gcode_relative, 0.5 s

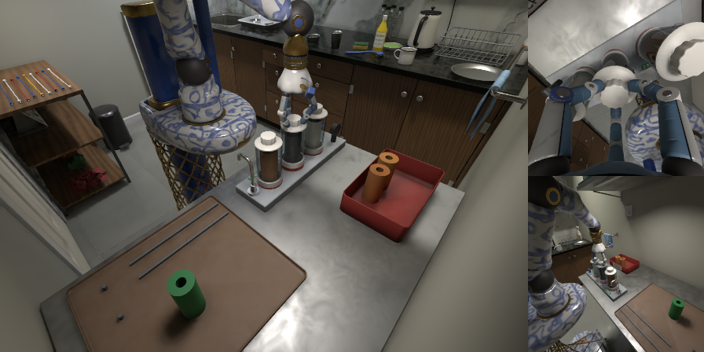R 410 80 203, 0 0 -100, -85 -53 0, 40, tips 0 -28 147, 24 14 147, -24 14 147. Base. Camera 818 -453 582, -53 52 -67, 73 69 -4

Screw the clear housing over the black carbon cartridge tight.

G91 G1 X0.1 Y0.6 Z-0.8 A0.0 B0.3 C-27.3 S19.1
M100 (thumb) 0.0 25.7 -17.1
M100 (index) -29.7 -17.0 -23.1
M100 (middle) 31.4 -18.6 -26.3
